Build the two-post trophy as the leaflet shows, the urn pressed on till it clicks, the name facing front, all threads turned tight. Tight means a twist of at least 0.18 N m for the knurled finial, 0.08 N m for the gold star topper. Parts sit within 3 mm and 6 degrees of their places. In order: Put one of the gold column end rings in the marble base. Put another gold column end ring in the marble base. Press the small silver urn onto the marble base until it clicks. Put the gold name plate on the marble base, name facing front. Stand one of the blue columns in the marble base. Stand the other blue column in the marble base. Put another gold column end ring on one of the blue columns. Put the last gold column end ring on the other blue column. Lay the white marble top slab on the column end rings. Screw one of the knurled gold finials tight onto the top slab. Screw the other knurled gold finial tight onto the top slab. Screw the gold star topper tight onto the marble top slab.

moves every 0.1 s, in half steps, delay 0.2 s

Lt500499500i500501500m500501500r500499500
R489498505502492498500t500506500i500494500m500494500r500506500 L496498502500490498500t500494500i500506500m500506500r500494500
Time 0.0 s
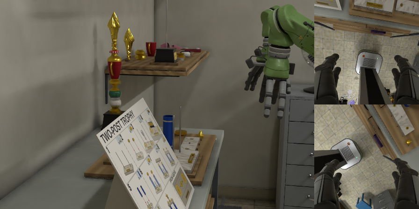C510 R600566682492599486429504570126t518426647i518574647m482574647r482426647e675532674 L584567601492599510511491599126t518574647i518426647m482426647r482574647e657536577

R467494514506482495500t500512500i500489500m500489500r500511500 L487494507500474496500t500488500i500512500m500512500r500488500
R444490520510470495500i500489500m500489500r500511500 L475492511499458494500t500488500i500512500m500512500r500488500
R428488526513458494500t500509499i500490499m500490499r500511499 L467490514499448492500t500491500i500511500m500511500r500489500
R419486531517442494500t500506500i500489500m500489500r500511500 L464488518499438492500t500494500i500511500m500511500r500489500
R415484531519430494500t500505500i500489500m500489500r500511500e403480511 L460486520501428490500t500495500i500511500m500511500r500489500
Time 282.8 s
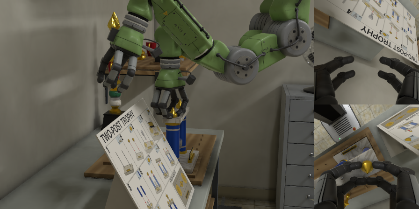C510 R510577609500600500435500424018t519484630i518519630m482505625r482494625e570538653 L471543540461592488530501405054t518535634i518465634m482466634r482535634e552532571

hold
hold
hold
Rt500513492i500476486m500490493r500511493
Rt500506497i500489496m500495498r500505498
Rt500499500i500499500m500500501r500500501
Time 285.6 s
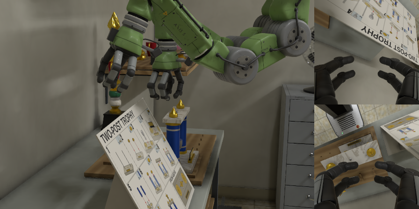C510 R507564615500600499452499412034t518476630i518525630m482524631r482476630e568529655 L471543541462592488530500405054t518535634i518465634m482466634r482535634e552532571

hold
Rt500500501i500500501r500500501
Rt500494506i500505506m500506506r500494506
Rt500482514i500520515m500521515r500479515
Rt500466516i500538516m500538516r500462516
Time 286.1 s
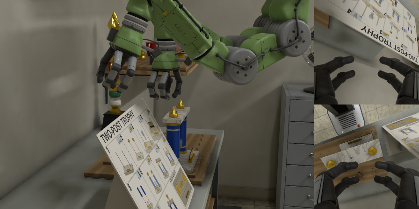C510 R507564615500600499452499412039t518472634i518528634m482527634r482473634e568529655 L471543541462592488530500405054t518535634i518465634m482466634r482535634e552532571

Rt500459510i500542510m500542510r500458510
hold
Rt500483499i500514499m500515499r500485499
hold
Rr500499500
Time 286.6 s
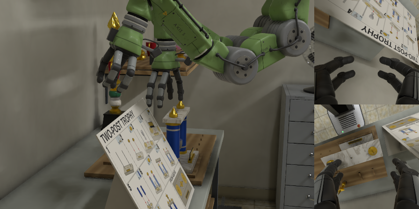C510 R507564615500600499452500412126t519429647i518573647m482573647r482427647e568529655 L471543541462592488530500405054t518535634i518465634m482466634r482535634e552532571

R502498504t500505500i500497500m500497500r500503500
R498500514500492500500t500511500i500492500m500491500r500509500
R493504524500484500500t500512500i500488500m500488500r500511500e498492512 Le498502500
R487506532500478500500t500509499i500489499m500490499r500511499
R485506538500474500500t500506499i500489499m500490499r500511499
R485506540500470500500t500505500i500489500m500489500r500511500
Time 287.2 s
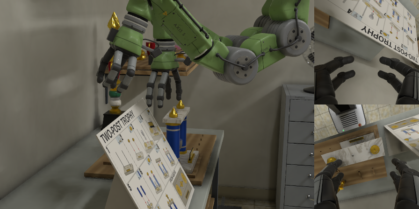C510 R505565619500600500461500408107t519439647i518562647m482562647r482437647e568528657 L471543541461591488530500405054t518535634i518465634m482466634r482535634e552532571

R481508544500468502500t500505500i500488500m500488500r500512500
R479510551500466502500t500506500i500487500m500488500r500513500
R477510555500462500500t500507500i500488500m500488500r500512500
R475510557502460500500t500508500i500488500m500488500r500512500
R475510557502460500500t500508500i500488500m500488500r500512500
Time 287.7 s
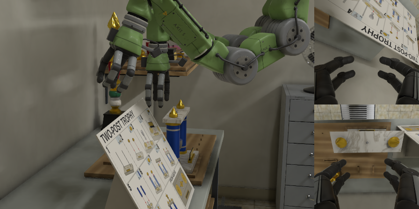C510 R499568632500600499492499400081t519448647i518545646m482546647r482455646e566529662 L471543541462592488530500405054t518535634i518465634m482466634r482535634e552533571

R475510557500460500500t500509500i500488500m500488500r500512500
R477510557500460500500t500509500i500488500m500488500r500512500
R477510557500462502500t500509500i500489500m500488500r500511500
R475510557500462502500t500512500i500495500m500495500r500505500
R475512557500460502500t500512500i500496500m500495500r500504500
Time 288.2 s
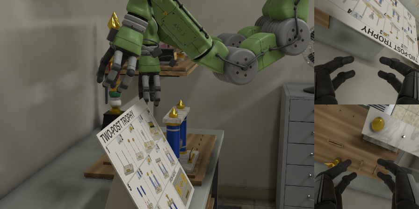C510 R493571645501600500525500403054t519460647i518529647m482531647r482470647e564528668 L471543541462592488530500405054t518535634i518465634m482466634r482535634e552533571

R475512557500460500500t500512500r500502500
R477510557500460500500t500505498i500488497m500488497r500512497
R477510557500460502500t500501500i500499500m500499500r500501500
R477512557500460502500t500503499i500496499m500496499r500504499
R477512555502460502500t500511498i500490497m500489497r500510497
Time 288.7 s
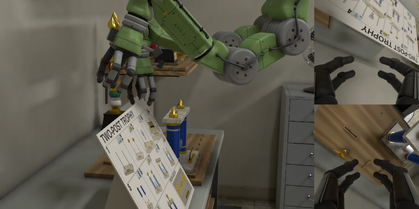C510 R485574661501600500562499421029t519474646i518519645m482519645r482481645e560526674 L471543541462592488530500405054t518535634i518465634m482466634r482535634e552533571

R477514553502460502500t500502501i500503501m500503501r500497501
R477514551500462502500t500499501
R479516549500462502500
R483518546500462500500
R487520538500468502500i500502500
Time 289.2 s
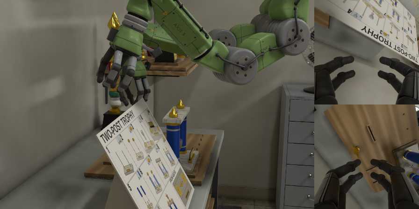C510 R479578674500600500584500446028t519477646i518521646m482521646r482479646e555524679 L471543541461592488530500405054t518535634i518465634m482466634r482535634e552533571

R491522528500472502500
R495520520500476502500
R496520516500478502500
R498520510500482500500
R500520506500486500500
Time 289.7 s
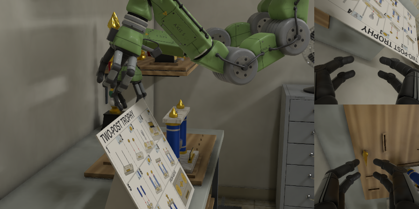C510 R475585682500600500596500473031t519477646i518524646m482523647r482477647e553524682 L471543541462592488530500405054t518535634i518465634m482466634r482535634e552533571

R500510504500492502500
hold
R502498502
hold
hold
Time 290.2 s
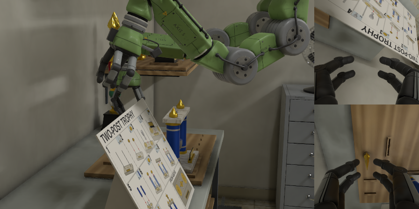C510 R475588683500600500598500480031t519477646i518524646m482523647r482477647e553524683 L471543541462592488530500405054t518535634i518465634m482466634r482535634e552533571

hold
R504514502e498514500 Le490508498
R504532502
R504542500
R502536500
R504538500
